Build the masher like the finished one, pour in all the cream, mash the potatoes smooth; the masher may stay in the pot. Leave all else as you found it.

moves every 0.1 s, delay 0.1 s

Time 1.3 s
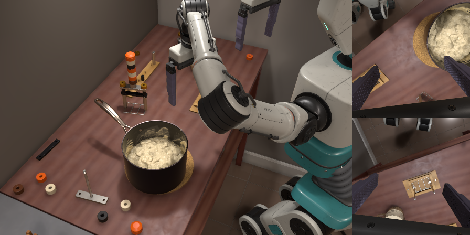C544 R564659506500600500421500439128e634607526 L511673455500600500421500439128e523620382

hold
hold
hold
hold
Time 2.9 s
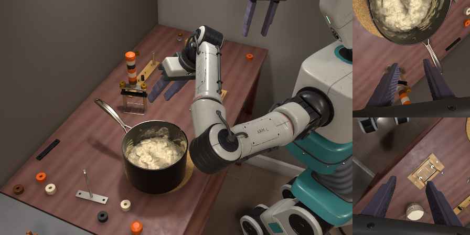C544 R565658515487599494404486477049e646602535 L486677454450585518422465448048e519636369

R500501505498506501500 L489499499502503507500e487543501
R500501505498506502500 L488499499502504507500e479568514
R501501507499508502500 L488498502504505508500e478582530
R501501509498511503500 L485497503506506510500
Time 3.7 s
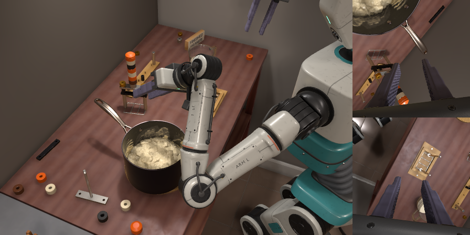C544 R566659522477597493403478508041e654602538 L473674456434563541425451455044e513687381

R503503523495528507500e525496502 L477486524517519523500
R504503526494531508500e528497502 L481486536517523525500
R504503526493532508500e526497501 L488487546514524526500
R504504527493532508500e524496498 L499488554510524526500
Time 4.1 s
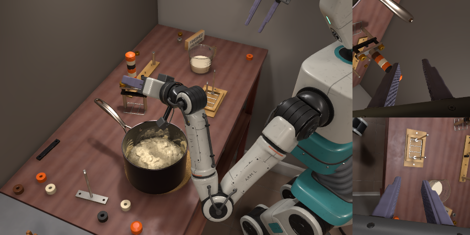C544 R567661532465594498418471549041e664601540 L465669468436528572432437464044e527713387

R504504527494531508500e522496497 L510491559505524526500
R505503527494531508500e519502503 L519493559501524525500
R505503527494532508500e516508508 L526495557498524525500
R505504528494532508500e514509508 L533497554494525526500e479486508
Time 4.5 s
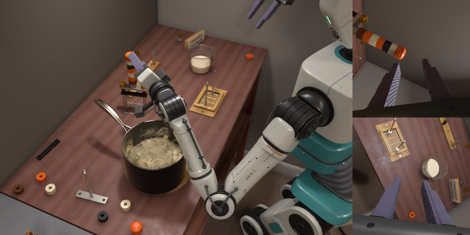C544 R569662544455589508454469583041e674601540 L469665492460503592450416481044e531718392

R505503528494532508500e511509509 L538500550491526526500e475481511
R506503528493532508500e509508508 L542504543488525527500e473478512
R498499493502492498500e497497497 L500500501500501501500
R496498481505478494500e494493494
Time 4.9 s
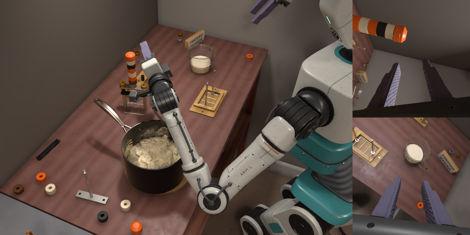C544 R571663555451585520496475597041e679605544 L476665502475502597463407492044e527715394

L500500500
hold
hold
B500500502
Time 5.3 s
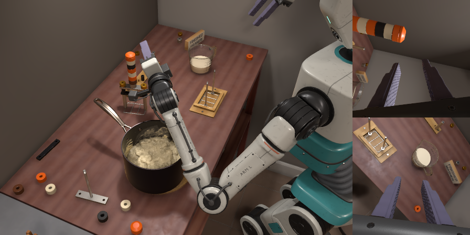C544 R571663550453587515476471593041e678603542 L476664502475501597465407492044e526715394

B500500508
B500500520
R499500499 L500500499 B500500533
B500500544
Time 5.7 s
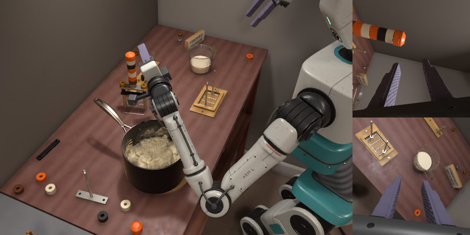C544 R566663547452587513472471592041e675603543 L474664496472501596465407491044e528715391

R499500499 L499500499 B500500554
B500500562
L500500499 B500500569
L500500499500499500500 B500500573
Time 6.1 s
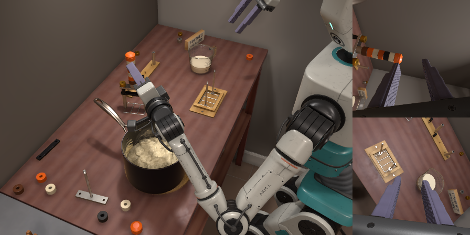C544 R549663534451587504457471586041e658603549 L467664468456501590467407485044e537715375

R500500499 B500500576
B500500576
B500500574
B500500570
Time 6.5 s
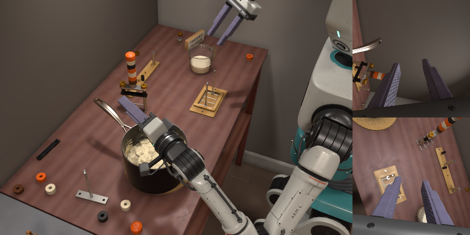C544 R530663513451587493439471574041e633603552 L465664429436501577471407478044e555715355

B500500564
B500500556
B500500547
R500500501 L500500501 B500500536
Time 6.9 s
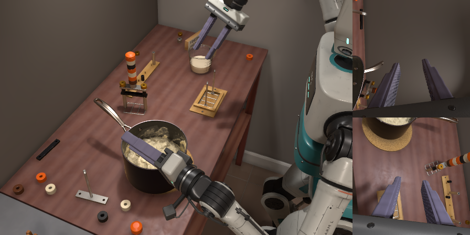C544 R519663492453587484426471561041e612603550 L471664398423501563476407473044e574715342

B500500524
L500500502 B500500511
R500500502 L499500502500501500500
hold
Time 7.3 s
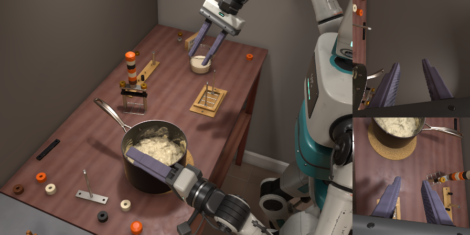C544 R516663486454587481422471556041e604603548 L474664389419501559478407471044e582715338

hold
hold
R498500504498505500500 L489503502497495504500
R495501510496512501500e502502504 L478505507493490509500
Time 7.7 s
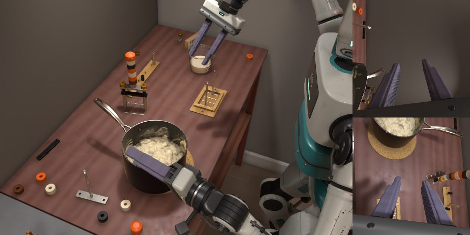C544 R516663486454587481423471557041e604603548 L473664389419501558478407472044e581715338

R491502516494520502500e502504506 L470503514487486518500
R489503521492527502500e501506507 L467499522482485526500
R488504524490530502500e499506507 L472497534479491530500
R488504525490531502500e499504505 L480497541477498529500
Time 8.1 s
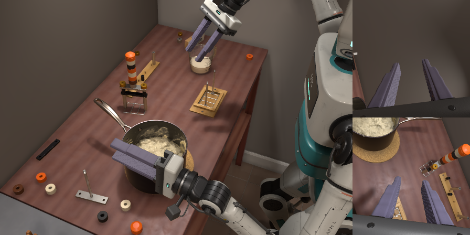C544 R512664494447584489447477582041e605605551 L460665397411486544511401491044e577720347

R491503520492525502500 L488501534481503522500
R494502513495517501500 L493505522486506513500
R495501510496513501500e497503501 L495507516488507508500
R495501510496513501500e495506503 L494508515488507506500
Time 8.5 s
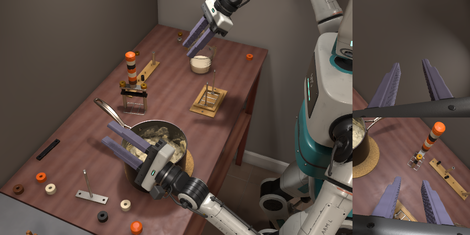C544 R509665502443582498477486596041e605605551 L455666411420473554540409514044e571712341

R495502511496513501500 L493509513487507506500
R496501510497512501500 L494507506487507503500
R497501509497511501500 L496506499487507499500
R497501509497510501500 L496506497488507497500
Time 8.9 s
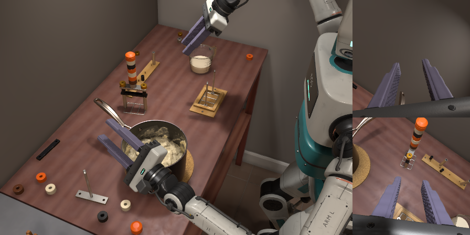C544 R507666506442581505496491600041e603606552 L452669415428479566548416526044e563687328

R496501509497510501500 L495507496488507497500e493459495
R496501508497510500500 L495507497487507497500e492467500
R497501507497509500500e496503501 L499505497486507496500e495468500
R498502506497507501500e495506504 L505501497486507493500e499464498
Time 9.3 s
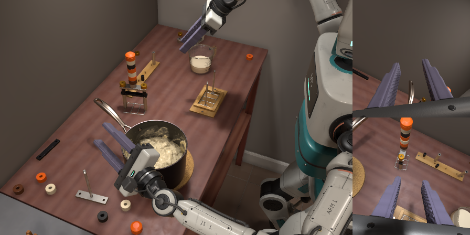C544 R505666510442581510511496599041e603605550 L450671414435495576548420536044e560668325

R498502506498506501500e496505503 L509498496485506490500e503463498
R498500504499505501500e497502500 L511497495485505490500e504465499
R499501503499505500500 L512499494484504490500e505469500
R499500503499503500500 L522501498481504489500e507469500
